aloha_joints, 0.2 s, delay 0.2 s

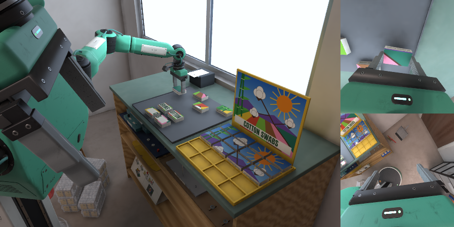R joints -1 122 46 114 -47 87 -151, 408 -296 521, 34 19 -92, 30 -95 -8, 110. L joints 80 99 -96 79 -86 75 17, 358 795 54, 0 1 -100, -61 79 0, 74. Torso joints 612. Base. Camera 537 -505 673, -15 84 -51, 99 15 -5
[1.395, 1.730, -1.669, 1.384, -1.496, 1.302, 0.305, 0.68, -0.019, 2.135, 0.795, 1.985, -0.818, 1.513, -2.635, 1.00, 0.612, 0.000, 0.000, 0.000]

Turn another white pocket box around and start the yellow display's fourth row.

[1.384, 1.709, -1.598, 1.565, -1.555, 1.369, 0.188, 0.65, -0.020, 2.135, 0.794, 1.986, -0.818, 1.512, -2.635, 1.00, 0.613, 0.000, 0.000, 0.000]
